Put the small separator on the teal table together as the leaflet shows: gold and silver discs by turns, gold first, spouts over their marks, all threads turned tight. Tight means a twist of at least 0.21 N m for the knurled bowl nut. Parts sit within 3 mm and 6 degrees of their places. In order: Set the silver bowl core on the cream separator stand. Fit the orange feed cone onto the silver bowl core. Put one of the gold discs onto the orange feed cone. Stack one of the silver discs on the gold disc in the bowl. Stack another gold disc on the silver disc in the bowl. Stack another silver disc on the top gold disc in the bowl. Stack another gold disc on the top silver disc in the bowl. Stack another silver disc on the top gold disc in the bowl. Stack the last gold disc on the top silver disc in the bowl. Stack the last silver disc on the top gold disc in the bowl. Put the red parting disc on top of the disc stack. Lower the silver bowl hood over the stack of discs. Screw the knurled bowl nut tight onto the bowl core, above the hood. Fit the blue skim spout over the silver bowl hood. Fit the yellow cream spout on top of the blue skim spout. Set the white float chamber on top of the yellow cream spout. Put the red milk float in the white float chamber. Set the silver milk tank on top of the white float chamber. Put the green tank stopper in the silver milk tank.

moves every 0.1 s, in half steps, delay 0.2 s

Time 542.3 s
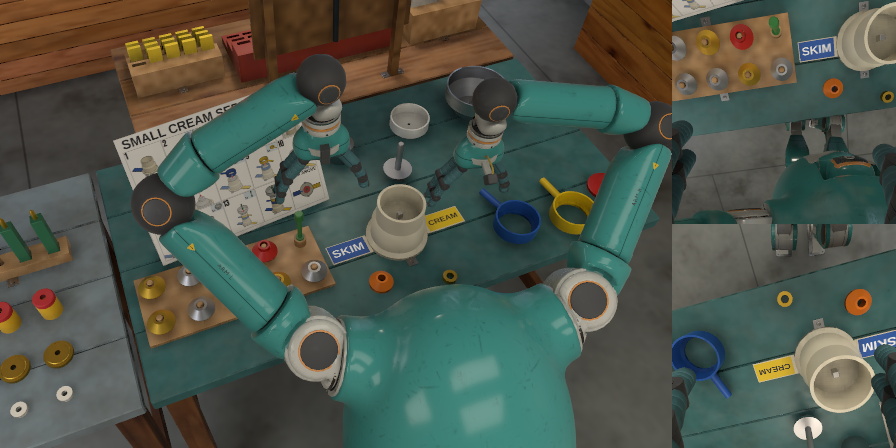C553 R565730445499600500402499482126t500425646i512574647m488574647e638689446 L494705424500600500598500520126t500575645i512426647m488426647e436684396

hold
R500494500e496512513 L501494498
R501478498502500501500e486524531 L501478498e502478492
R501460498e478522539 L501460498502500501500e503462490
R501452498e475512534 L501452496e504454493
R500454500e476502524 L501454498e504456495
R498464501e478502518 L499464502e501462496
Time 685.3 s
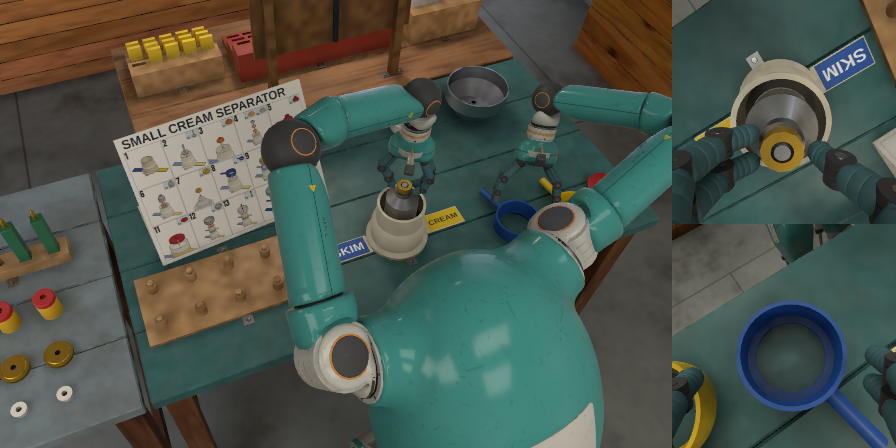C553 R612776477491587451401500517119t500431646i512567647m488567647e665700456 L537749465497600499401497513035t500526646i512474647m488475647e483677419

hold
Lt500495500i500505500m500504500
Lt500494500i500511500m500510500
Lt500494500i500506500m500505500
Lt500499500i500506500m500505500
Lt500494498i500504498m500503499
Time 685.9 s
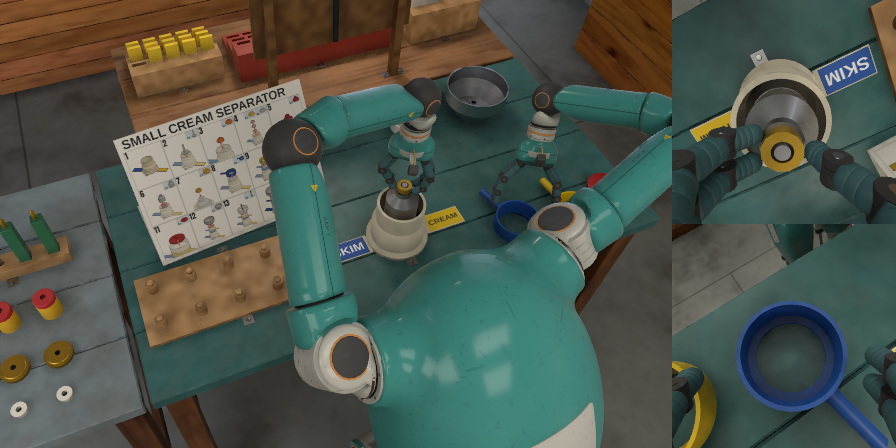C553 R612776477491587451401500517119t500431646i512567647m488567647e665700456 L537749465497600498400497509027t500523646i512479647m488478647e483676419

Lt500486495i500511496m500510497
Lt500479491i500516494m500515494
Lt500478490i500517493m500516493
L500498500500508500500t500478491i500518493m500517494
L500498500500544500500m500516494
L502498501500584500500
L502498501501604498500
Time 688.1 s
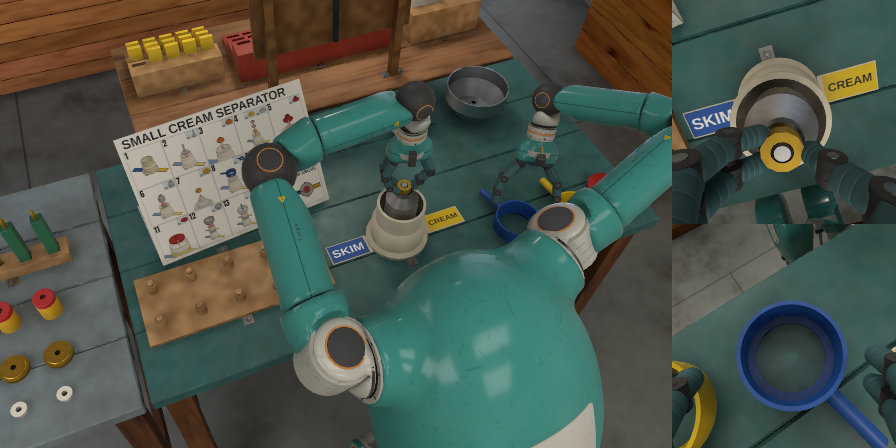C553 R612776477491587451401500517119t500431646i512567647m488567647e665700456 L537750465503600501600497499022t500520645i512481647m488481646e473696425

L500498500500608500500
L500498500500606500500
L500498500501608498500
L500498500501608498500
L500498500500608500500
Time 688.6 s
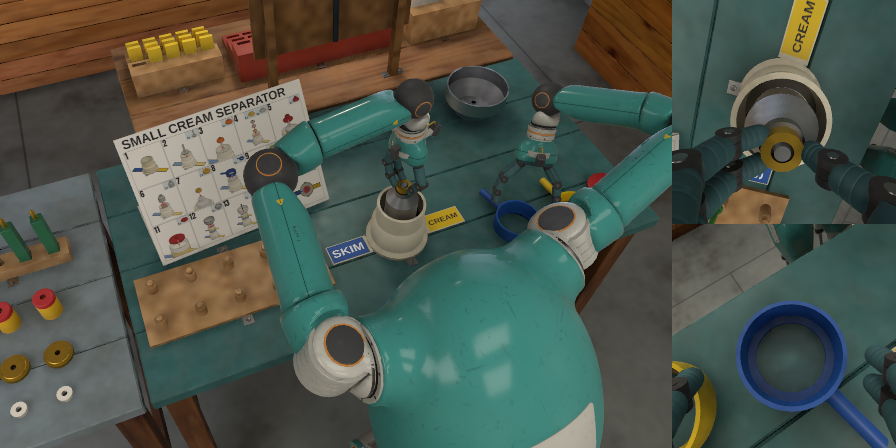C553 R612776477491587451401500517119t500431646i512567647m488567647e665699456 L537750465503600498552497415022t500520645i512481647m488482646e473701426

L500498500500608500500
L500498500500608500500e508502503
L500498500500600500500
L500498500500564500500
hold
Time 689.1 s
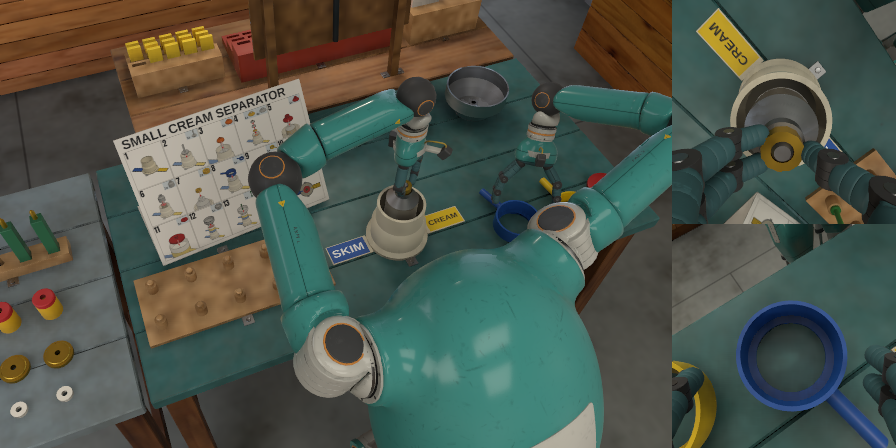C553 R612776477491587451401500517119t500431646i512567647m488567647e665699456 L537750465501600497464497407022t500520645i512481647m488482646e475705428

hold
L500498500500500500500
Lt500483494i500514496m500512496
L500496500t500494498i500505499m500504499
Lt500501500i500499500m500499500
Lt500502500i500498500m500498500
L500498500500492500500t500503500i500497500m500497500
L500500500500456500500t500503500i500496500m500496500
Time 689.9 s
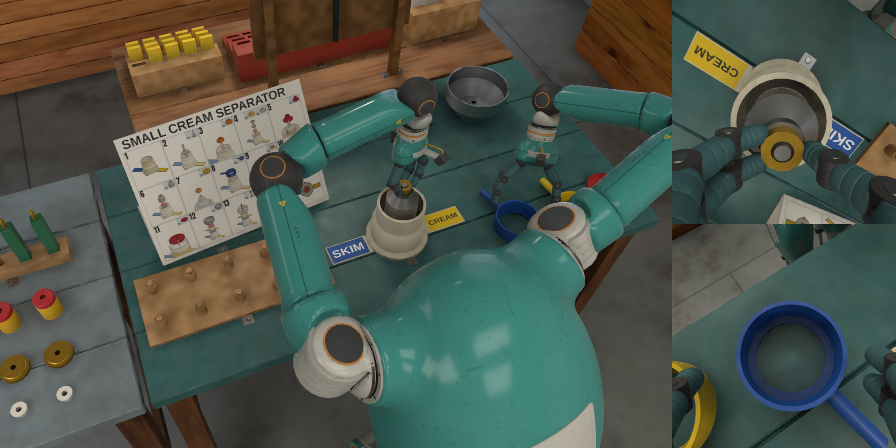C553 R612776477491587451401500517119t500431646i512567647m488567647e665699456 L537749465500600497440497420024t500522646i512480647m488481647e475705428

L500502500500420500500t500504500i500496500m500496500
L501502498500402500500t500502500m500497500
L501500498497398500500m500498500
L501500498497396500500
L500500500500396500500
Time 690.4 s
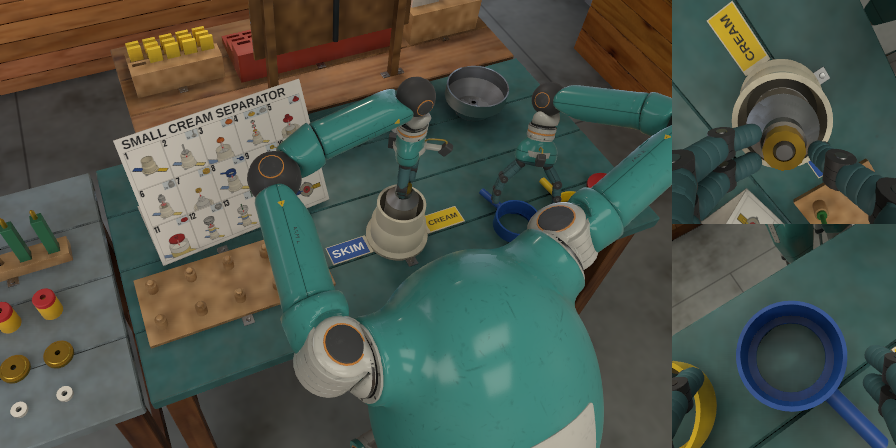C553 R612776477491587451401500517119t500431646i512567647m488567647e665699456 L537749465501600498486498401034t500527646i512475647m488476647e474704427

L498500499500396500500
L500500500500398500500e495482494
L500500500500398500500
L500500500500396500500
L500498500500396500500
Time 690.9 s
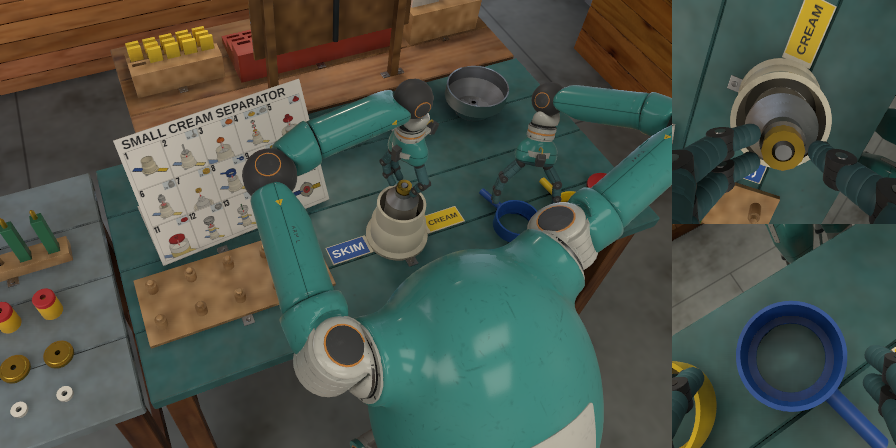C553 R612776477491587451401500517119t500431646i512567647m488567647e665700456 L537749465503600500574497433035t500527646i512475647m488475647e473700426

L500500500497398500500e503474492
L502500501498398499500
L502500501500396500500
L500500500499398502500
L500500500499398502500
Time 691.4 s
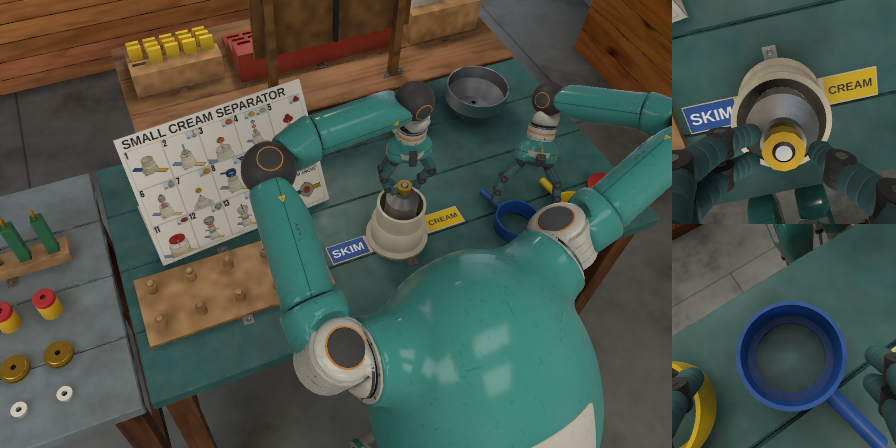C553 R612776477491587451401500517119t500431646i512567647m488567647e665700456 L537749465503600503597497523035t500527646i512475647m488475647e473694424

L500500500500398500500
L500500500500398500500
L499500502500396500500
L500500500499398502500e516476495
L500500500499398502500
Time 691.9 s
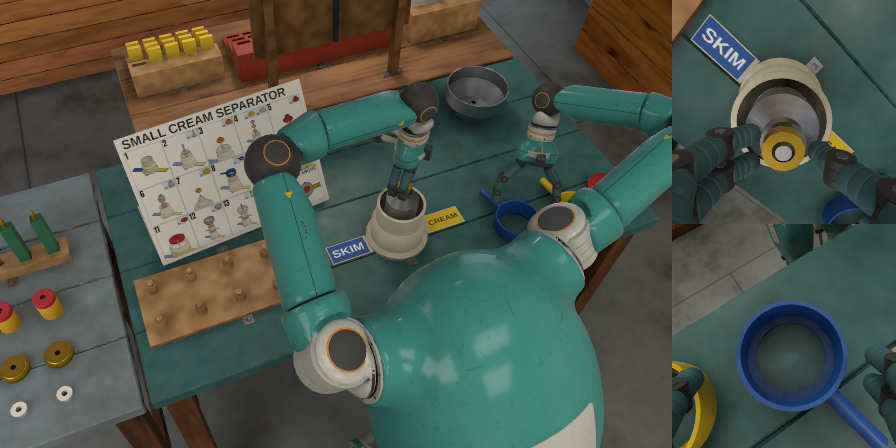C553 R612776477491587451401500517119t500431646i512567647m488567647e665700456 L537749465499600504536497593035t500527646i512475647m488475647e475689423

L502500501500396500500
L499500502500396500500
L497500500500398500500e516474492
L500500500500398500500
L500500500500398500500
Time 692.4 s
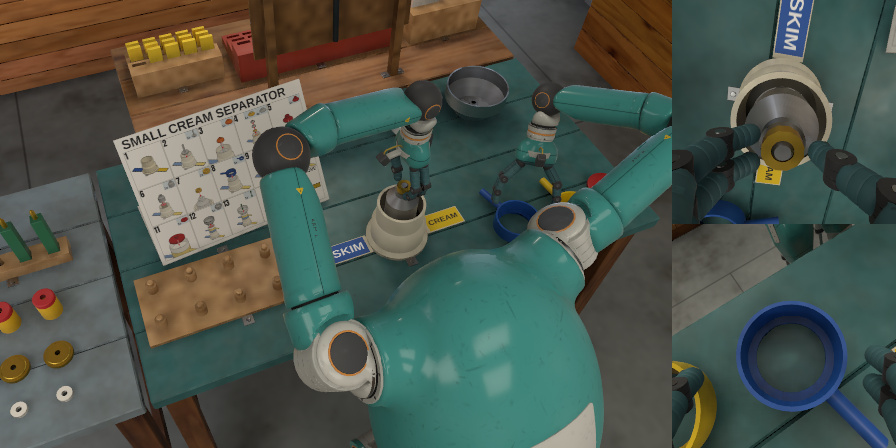C553 R612776477491587451401500517119t500431646i512567647m488567647e665700456 L537749465497600501443497582035t500527646i512475647m488475647e479683421

L500500500500396500500
L500500500499404502500
L500500500498440499500
hold
L498500499500498500500
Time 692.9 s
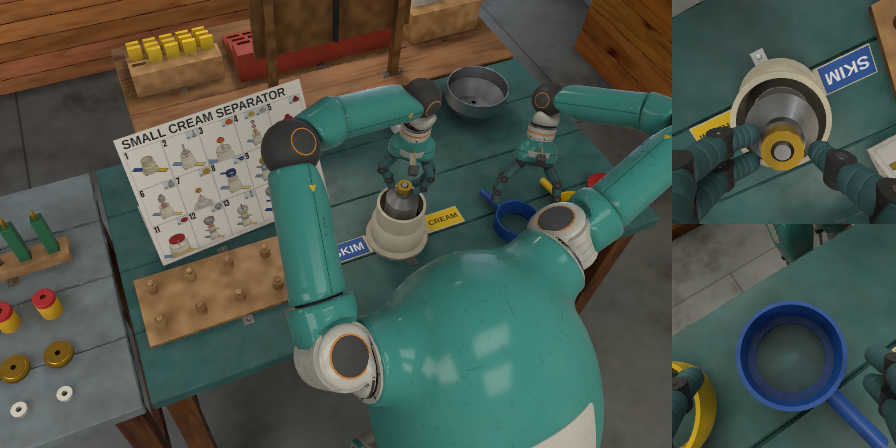C553 R612776477491587451401500517119t500431646i512567647m488567647e665699456 L537749465497600498400497501035t500527646i512475647m488475647e483677419

hold
Lt500495500i500506500m500505500
Lt500488500i500512500m500512500
Lt500493498i500506498m500505499
Lt500485494i500512495m500511496
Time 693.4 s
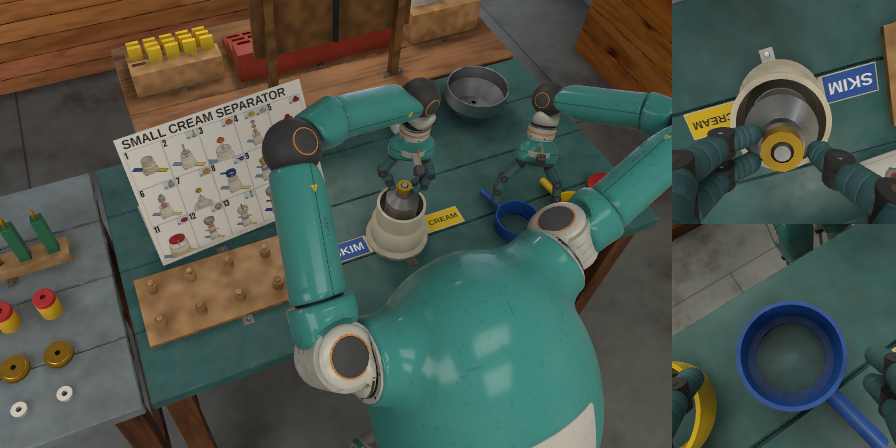C553 R612776477491587451401500517119t500431646i512567647m488567647e665699456 L537749465497600498400497492033t500526646i512476647m488476647e483676419

Lt500477489i500518492m500517493
Lt500476489i500519493m500518493
L500498500500506500500t500476489i500519493m500518493
L502498501500542500500
L502498501500580500500
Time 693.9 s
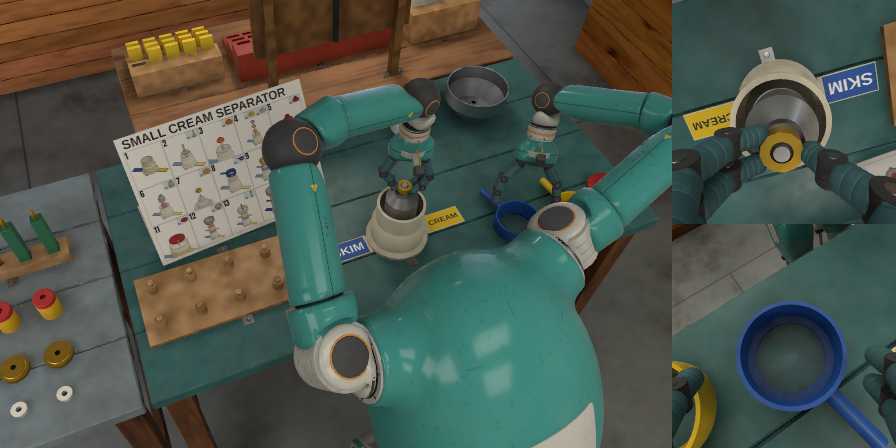C553 R612776477491587451401500517119t500431646i512567647m488567647e665699456 L537749465497600498400497493022t500520645i512481646m488481646e483676419

L500498500500598500500
L500498500501604498500
L501498498501604498500e486516505
L501498498500602500500
L501498498500602500500
